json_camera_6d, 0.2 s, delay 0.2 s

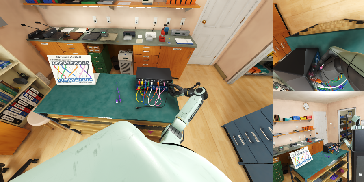R 294 -50 822, -65 -60 47, -4 64 77, 0, tips 21 45 148, 23 70 150, 8 54 76, -13 52 67. Base. Head 59 52. Camera 1606, 0 -62 -79
{"arm": {"position": [0.294, -0.050, 0.822], "rotation": [0.759, -0.482, 0.438, -0.038, 0.639, 0.768], "gripper": 0.000, "thumb": [0.021, 0.045, 0.148], "index": [0.023, 0.070, 0.150], "middle": [0.008, 0.054, 0.076], "ring": [-0.013, 0.052, 0.067]}, "base": [0.000, 0.000, 0.000], "head": [1.030, 0.907]}

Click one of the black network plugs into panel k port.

{"arm": {"position": [0.295, -0.054, 0.824], "rotation": [0.727, -0.498, 0.473, -0.041, 0.657, 0.753], "gripper": 0.000, "thumb": [0.024, 0.063, 0.141], "index": [0.025, 0.050, 0.142], "middle": [0.008, 0.054, 0.076], "ring": [-0.013, 0.052, 0.068]}, "base": [0.000, 0.000, 0.000], "head": [1.029, 0.907]}
